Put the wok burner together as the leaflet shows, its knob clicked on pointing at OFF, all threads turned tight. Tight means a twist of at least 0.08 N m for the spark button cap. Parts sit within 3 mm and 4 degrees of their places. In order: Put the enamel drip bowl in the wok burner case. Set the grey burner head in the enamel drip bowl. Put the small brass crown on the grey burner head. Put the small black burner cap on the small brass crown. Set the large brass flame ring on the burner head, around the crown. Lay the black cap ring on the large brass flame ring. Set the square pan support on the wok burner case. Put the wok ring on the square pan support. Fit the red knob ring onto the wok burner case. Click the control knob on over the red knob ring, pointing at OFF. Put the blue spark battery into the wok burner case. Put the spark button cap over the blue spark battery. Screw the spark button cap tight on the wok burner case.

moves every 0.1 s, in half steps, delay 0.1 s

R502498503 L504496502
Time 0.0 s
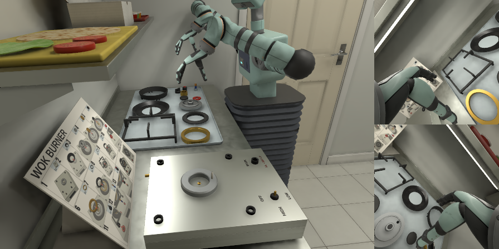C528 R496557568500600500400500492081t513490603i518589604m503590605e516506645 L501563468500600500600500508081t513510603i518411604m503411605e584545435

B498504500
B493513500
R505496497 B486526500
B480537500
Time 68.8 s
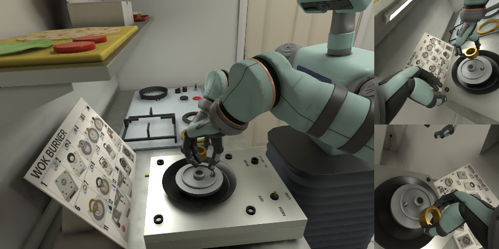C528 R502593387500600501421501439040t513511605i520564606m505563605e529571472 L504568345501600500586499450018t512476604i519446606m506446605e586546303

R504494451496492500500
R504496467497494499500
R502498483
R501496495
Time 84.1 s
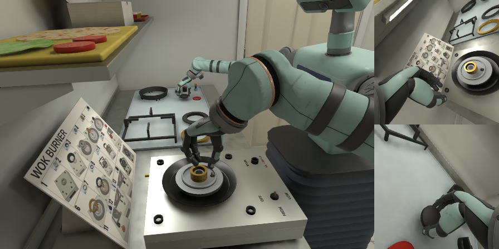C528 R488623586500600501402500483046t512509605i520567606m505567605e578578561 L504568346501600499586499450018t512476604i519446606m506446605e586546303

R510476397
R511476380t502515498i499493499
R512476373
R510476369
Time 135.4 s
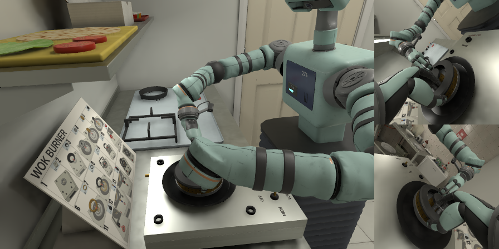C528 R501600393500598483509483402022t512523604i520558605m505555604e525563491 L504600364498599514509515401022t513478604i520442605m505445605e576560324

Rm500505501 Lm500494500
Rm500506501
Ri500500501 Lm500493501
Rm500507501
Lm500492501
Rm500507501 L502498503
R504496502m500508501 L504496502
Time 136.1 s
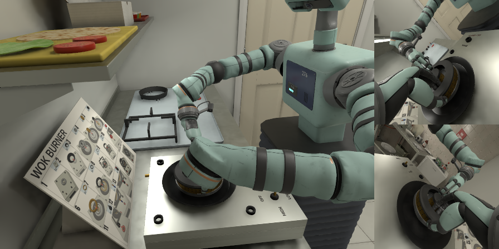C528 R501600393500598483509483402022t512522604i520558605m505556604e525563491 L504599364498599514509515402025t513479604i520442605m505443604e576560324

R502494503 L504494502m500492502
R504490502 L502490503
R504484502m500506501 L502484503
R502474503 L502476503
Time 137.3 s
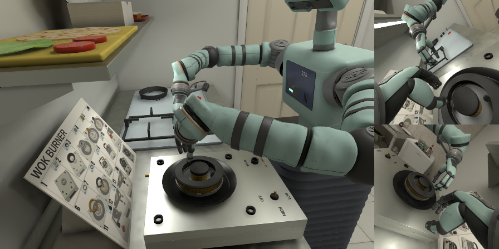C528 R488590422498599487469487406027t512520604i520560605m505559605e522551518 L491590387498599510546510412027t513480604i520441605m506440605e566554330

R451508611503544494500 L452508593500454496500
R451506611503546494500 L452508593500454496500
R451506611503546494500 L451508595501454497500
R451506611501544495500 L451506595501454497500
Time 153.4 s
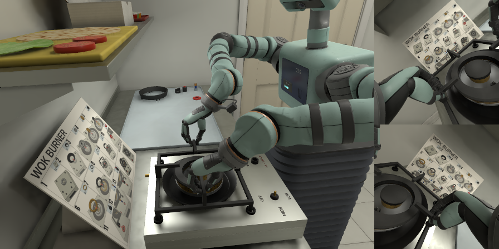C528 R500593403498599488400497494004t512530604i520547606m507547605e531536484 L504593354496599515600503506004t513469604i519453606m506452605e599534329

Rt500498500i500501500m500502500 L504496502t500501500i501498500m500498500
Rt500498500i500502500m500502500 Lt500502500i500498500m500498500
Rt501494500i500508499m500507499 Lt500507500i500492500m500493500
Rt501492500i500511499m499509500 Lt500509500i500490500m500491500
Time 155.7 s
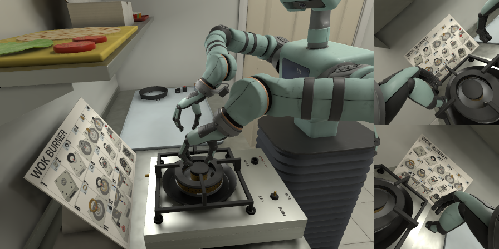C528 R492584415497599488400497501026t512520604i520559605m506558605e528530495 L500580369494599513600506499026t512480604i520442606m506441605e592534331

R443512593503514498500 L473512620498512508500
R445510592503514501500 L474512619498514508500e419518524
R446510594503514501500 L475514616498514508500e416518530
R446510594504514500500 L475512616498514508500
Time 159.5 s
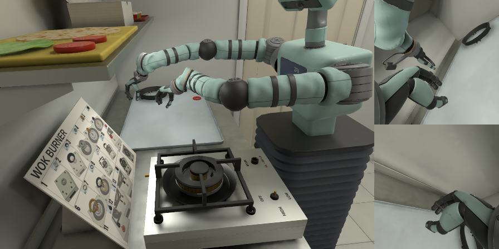C528 R429598519499600500413499549026t512520604i520559605m506558605e520548538 L468598498473595516583531453026t512480604i520442606m506441605e531557417

B500452499
B499446500
B499441500
B500437499
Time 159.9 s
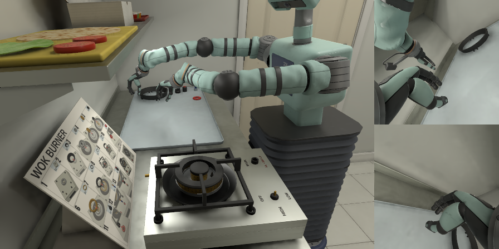C528 R427599542499600500413500549026t512520604i520559605m506558605e519548561 L466599521474595516583531453026t512480604i520442606m506441605e529557440

B500434499
B500433500
B500433500
B499435499
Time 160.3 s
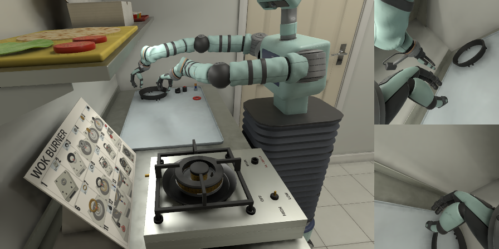C528 R425599573499600500413500549026t512520604i520559605m506558605e516548591 L463599551474595516583531453026t512480604i520442606m506441605e526557470

B499438499
B500443499
B500448500
B500455500
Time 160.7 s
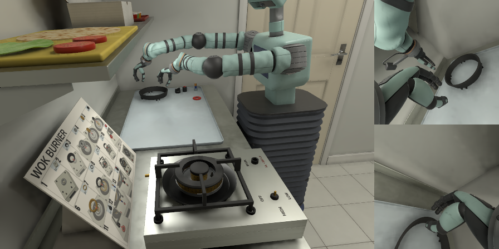C528 R423599600499600499413500550026t512520604i520559605m506558605e514548617 L461599579474595516582531452026t512480604i520442606m506441605e524557495

B500463500
B500473499
B500482499
B500492500
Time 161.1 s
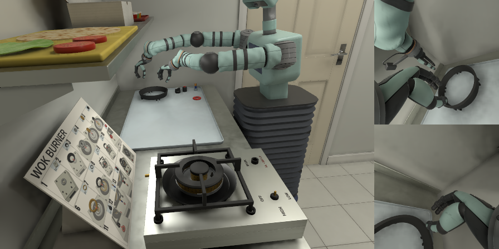C528 R421599616499600499413500550026t512520604i520559605m506558605e513548630 L460599594474595516582531452026t512480604i520442606m506441605e523557508

hold
hold
hold
hold
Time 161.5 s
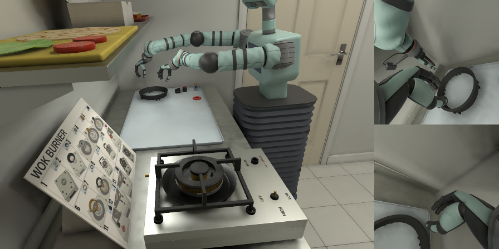C528 R421599615499600500413499550026t512520604i520559605m506558605e513548630 L460599594474595516582531452026t512480604i520442606m506441605e523557509

L503498505498500501500
hold
hold
hold
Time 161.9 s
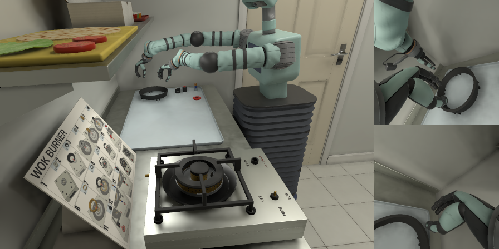C528 R421599616499600499413500550026t512520604i520559605m506558605e513548630 L460599595473595515582531452026t512480604i520442606m506441605e523557509

R505494497 L502494496
R506492499e497506499 L503494498e498504501
Re494510506 Le492510498
R504496500e493514508 Le488516495
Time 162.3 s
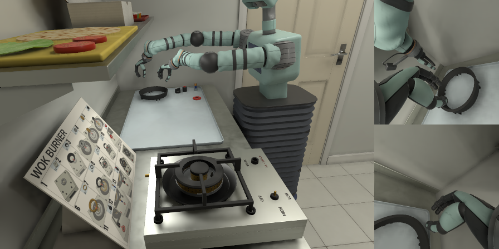C528 R422598616499600500413500550026t512520604i520559605m506558605e513549632 L460598594473595515582531452026t512480604i520442606m506441605e522558509

R503496501e492516509 Le488516495
R503496498e492514507 L501496497e489514497
Re494512501 Le492512498
hold
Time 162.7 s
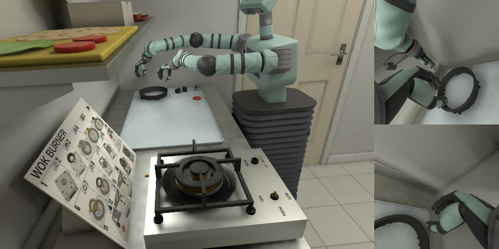C528 R421599616499600500413500550026t512520604i520559605m506558605e511551635 L459599594473595515582531452026t512480604i520442606m506441605e520561507

hold
hold
hold
hold
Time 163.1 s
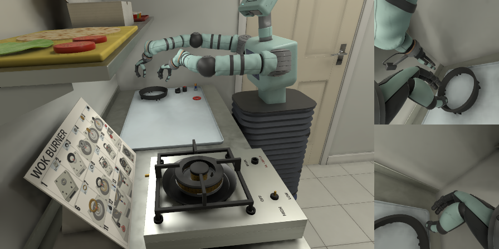C528 R422599616499600500413500550026t512520604i520559605m506558605e511551635 L460598594473595515582531452026t512480604i520442606m506441605e520561507

R503512501 L501512502
R502528503 L502526503
R501544506 L501538506500498500500
R500554507500498500500 L498550508
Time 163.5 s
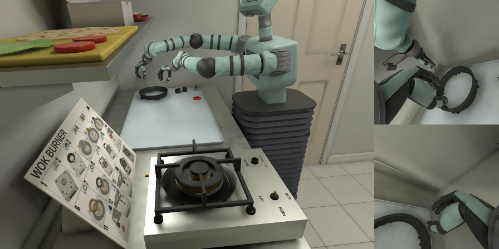C528 R421603617499600500413500550026t512520604i520559605m506558605e511554635 L459603595473595515582531452026t512480604i520442606m506441605e520565509

R501562509 L500560507
R501564506 L501564506
R504554502 L502556503
R504538500 L502544499
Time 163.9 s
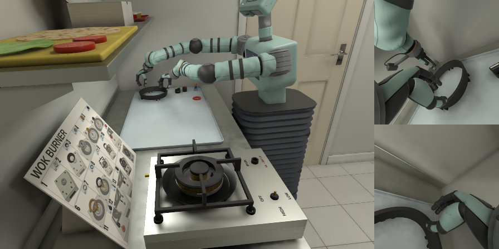C528 R420618619500600500413500549026t512520604i520559605m506558605e511562634 L459617597473595515583531453026t512480604i520442606m506441605e522573512

R506526499 L503530498
R504514500 L503518498e501508506
R504506500 L503508498
hold
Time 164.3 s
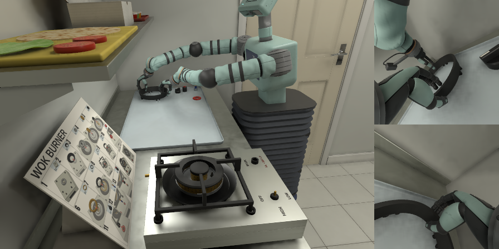C528 R420624619500600500413500549026t512520604i520559605m506558605e511565633 L459623597473595515583531453026t512480604i520442606m506441605e522576513

L502498496
hold
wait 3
R505494497t501505500i500494500m500495500 L502494499t500495500i500506500m500505500
hold
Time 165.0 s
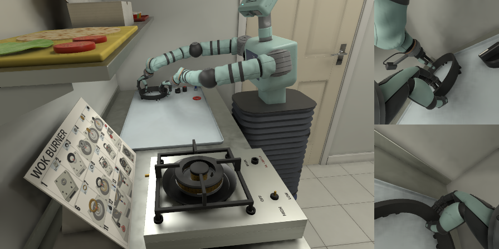C528 R420624619500600500413500549024t512521604i520557606m506557605e511565633 L458624597473595515583531453024t512479604i520443606m506442605e522576513

Ri500494500m500495500 Lt500495500i500506499m500505500
R506494499i500499500m500499500 Lm499501499
Rt500506499i499496499m500497499 L503496498t501489497i499507498m499505498
Rt500501500i500499500m500499500 Lt500498499i500501500m500501500
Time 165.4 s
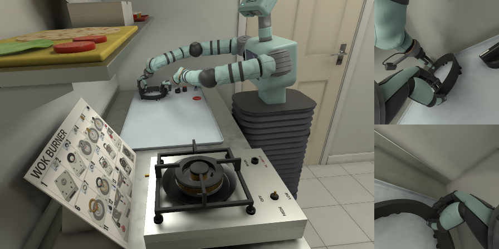C528 R421624618500600500413500549014t513526604i520552605m506553605e511565634 L458623597473595515583531453011t513472604i520450605m505447604e522576513

Rt500504499i500497499m500497499 Lt501490497i499504499m500505499
Rt501512496i499493498m499493498 Lt501489496i499506498m500506498
Rt500502500i500496500m500496500 Lt502482492i498509496m499509496
Rt499499502i500499501m500499501 L503496498t502480490i498511495m499509496
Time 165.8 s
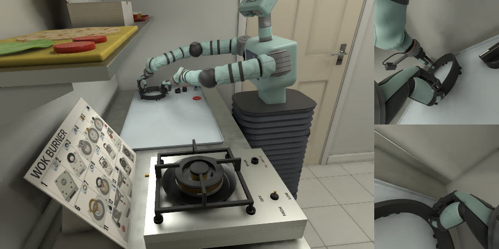C528 R420624619500600500413500549005t513531603i520548605m505549605e511565634 L458623597473595515583531453003t513467602i519452604m505452603e522576513

Rt500504499i500498499m500498499 Lt502478490i498512496m499510496
Rt502516493i498493496m499493496 Li498512496
Rt503524487i498489494m499489493 Li498513495m500510495
Rt503521489 Lt503478489
Rt503521489i498488495m500488494
Rt503521490
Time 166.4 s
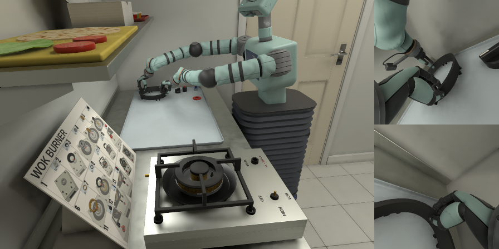C528 R420624619500600500413500549000t513534602i520547604m505548604e511565634 L458623597473595515583531453002t513467603i519452605m504452604e522576513

hold
L503494498
R505492497 L503492498
R505488497 L503490498
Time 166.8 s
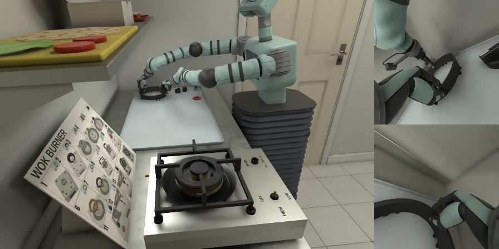C528 R420624619500600500413500549001t513534603i520547604m507547604e511565634 L458623597473595515583531453002t513467603i519452605m504452604e522576513

R506482499 L503484498
R506474499 L505476497
R512468489 L511470487
R524464474500504500500e498476497 L521462469500502500500
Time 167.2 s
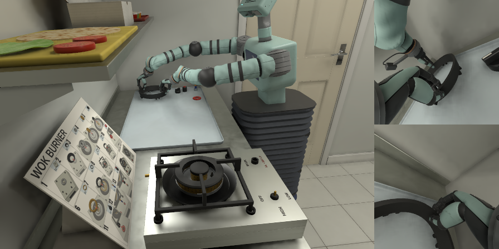C528 R421620618500600499413500549001t513534603i520546604m507547604e511562635 L459620597473595515583531453002t513467603i519452605m504452604e521574511

R539456456502508499500 L532456447500506500500
R552448438502510499500 L545454426500510500500
R562444424500512500500 L552450407500512500500e506468388
R570442418500514500500 L557444400502514499500e517458382
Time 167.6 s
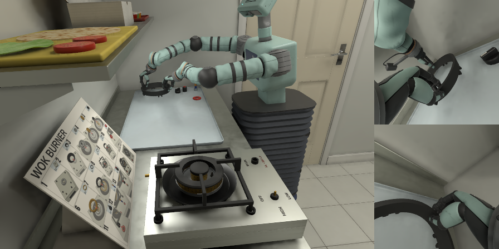C528 R431611606500600500417500555001t513534603i520546604m507547604e511553636 L467611582474595517579531448002t513467603i519452605m504452604e521569491

R573440414500514500500 L560440396502516499500e528454382
R573440411500514500500 L562442395499516498500e541452384
R573440411501514497500 L561442393499514498500e552448391
R573438411501516497500 L559440394499514498500t502478489m500510495e566444395
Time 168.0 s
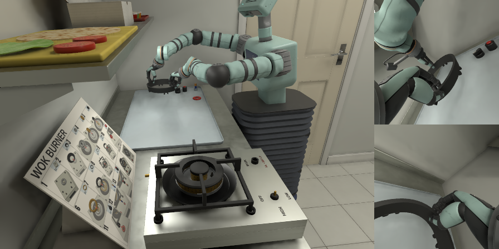C528 R446599587500600500423500564001t513533603i520546604m507547604e512543630 L480599559476595520573532439002t513467603i519452605m504452604e530558465

R573440411500516500500 L560440396499514498500e579440401
R575440410500514500500 L560440396499516498500e592440407
R572442417500514500500 L557444402499514498500e595444424
R563448426500512500500e510480457 L549448414500512500500e592454440
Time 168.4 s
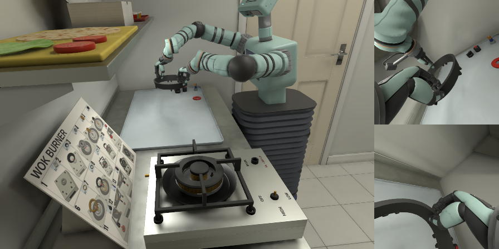C528 R461588567499600500431499572001t513533603i520546604m507547604e515531615 L492587536478595522566531432002t513467603i519452605m505452604e550546445

R549456441499510498500e519470438 L540456433500510500500e578470455
R534470459501508497500 L528468453500508500500e557480474
R523478475500506500500t504522489i498490496m497488493 L519478473
R511486491 L508486491
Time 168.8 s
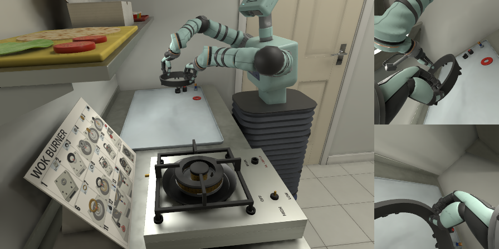C528 R470581557500600500435500576001t513533603i520546604m507547604e518526606 L498581524479595524562532428002t513467603i519452605m505452604e564541437

hold
hold
hold
hold
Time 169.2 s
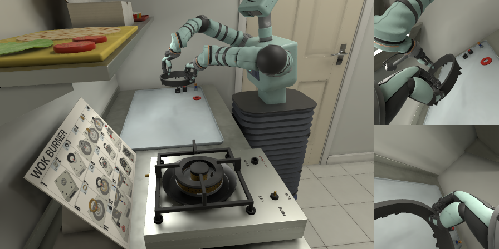C528 R470581557500600500435500576001t514533603i521546604m507547604e518525605 L498581524479595523562531428002t513467603i519452605m505453604e564541437

hold
R503494505 L505496504
L504496507
hold
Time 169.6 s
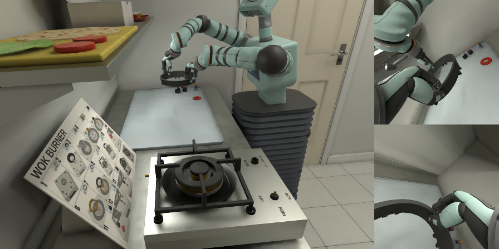C528 R470581557500600500435500576001t514533603i521546604m507547604e518525606 L499581524479595524562531428002t513467603i519452605m505453604e564541437

L505494504500502500500
hold
hold
R504496502 L504496502t501478489
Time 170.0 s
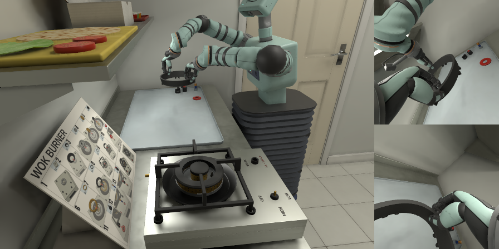C528 R470581557500600500435500576001t514533603i521546604m507547604e518525606 L499581524480595524562531428002t513467603i519452605m505453604e564541437

Re500500496 Le495492503
Re500496493 Le496484505
R505494504500500500500e502492492 Le498482504
R505496504e500496493 Le496486505
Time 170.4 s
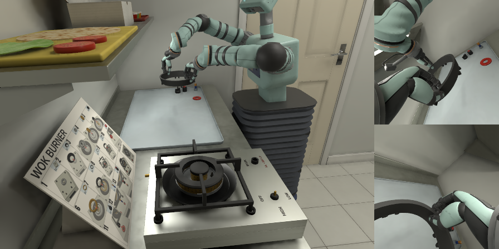C528 R470581557500600500435500576001t514533603i521546604m507547604e519524605 L499581524480595524562531428002t513467603i519452605m505453604e564538438

Re501496495 L504494502
hold
hold
hold
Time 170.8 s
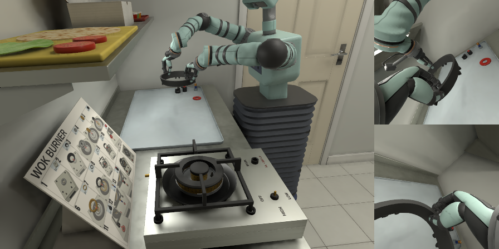C528 R470581557500600500435500576001t514533603i521546604m507547604e519523605 L499581524480595524562531428002t513467603i519452605m505453604e564536438

Rm497487493
hold
hold
B500502500
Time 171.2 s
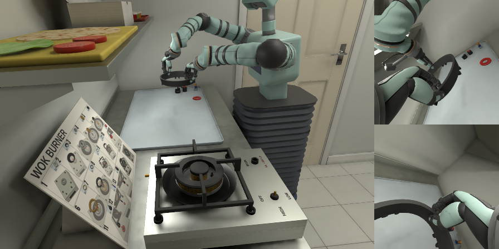C528 R470581557500600500435500576001t514533603i521546604m508547604e519523605 L499581524480595524562531428002t513467603i519452605m505453604e564536438

B499507500
B498514500
L505494497500500500500 B497522500
Rt504522489m496486492 B496528500
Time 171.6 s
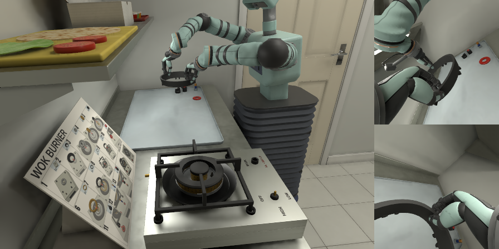C528 R471581552500600500435500576001t514533603i521546604m508547604e520523599 L500581520480595523562531428002t513467603i519452605m505453604e565536432

B496534501
B495540501
B494546500
B493550500
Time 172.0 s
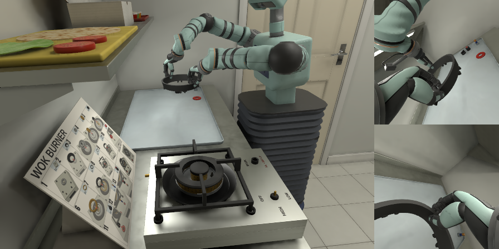C528 R475581534500600500435500576001t514533603i521546604m508547604e524523582 L504581502480595523562531428002t513467603i519452605m505453604e569536415

B493555501
B492559501
B492562501
B492565501
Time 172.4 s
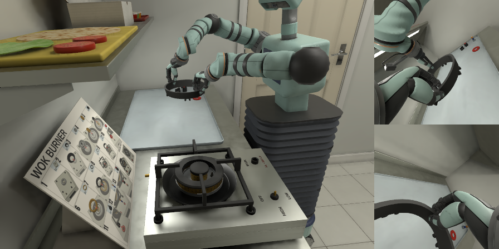C528 R480581508500600500435500576001t514533603i521546604m508547604e530523556 L510581476480595523562531428002t513467603i519452605m505453604e575536390

Lt500478490 B491568501
B491569501
B491570501
B491571500
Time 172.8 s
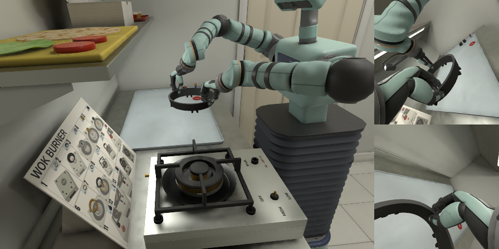C528 R487581477500600500434500575001t514533603i521546604m508547604e536523526 L516581445480595524562531428002t513467603i519452605m505453604e582536359

B491570500
L504494502 B491568501
B491567501
B491565501
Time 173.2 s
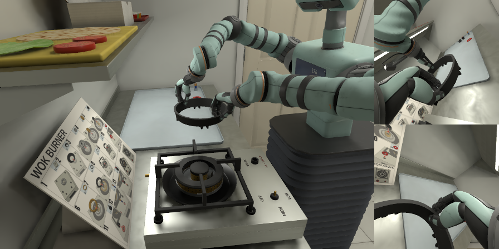C528 R494581447500600500434500575001t514533603i521546604m508547604e543523495 L523581415480595524562531428002t513467603i519452605m505453604e589536329

B492562501
B493558501
B493553500
B493549500
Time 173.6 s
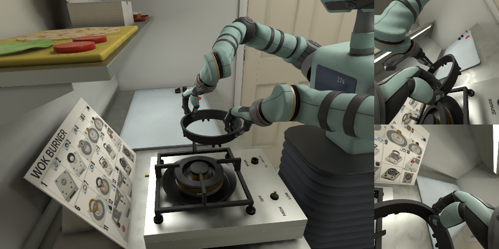C528 R500581421500600500434500575001t514533603i521546604m508547604e549523470 L529581388480595524562531428002t513467603i519452605m505453604e595536303

B494544501
B495538501
B496532500
Rt504522489i497491496m496485491 B497526500
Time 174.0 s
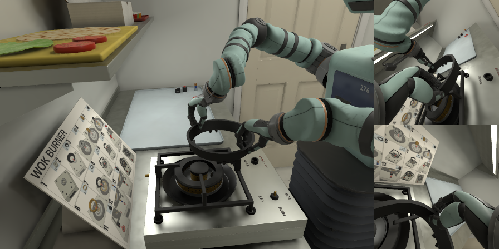C528 R504581403500600500434500575001t514533603i521546604m508547604e553523453 L534581371480595524563531428002t513467603i519452605m505453604e600536286

B498520500
B498513500
Rm498487492 B499506500
hold
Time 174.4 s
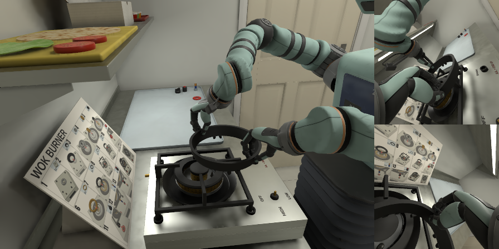C528 R506581397500600500434500575001t513533603i520546604m504547604e554523447 L535581365480595524563531428002t513467603i519452605m505452604e601536280

Rm500488493
Rm503492496
Ri498490496m502491495
Rm499487493
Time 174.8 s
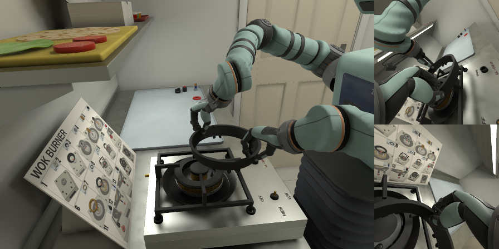C528 R505581398500600500434500575001t514533603i520546605m505547604e554523446 L535581366480595523563531428002t513467603i519452605m505452604e601536280

Rt504523488i497489495m499486492
Rt504523489m501487494
Ri498488495m503490495
Rm500487493
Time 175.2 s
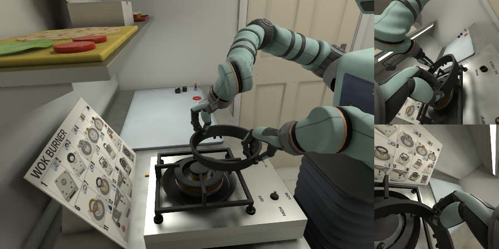C528 R506581398500600500434500575001t514533603i519546605m506547605e554523446 L535581365480595523563531428002t513467603i519452605m505452604e601536280

Rm498485491
R493492500i497490495 L493492500
R479492496 L476492495
R462492494500502500500t503524488i496490496m500487492 L460492491500502500500
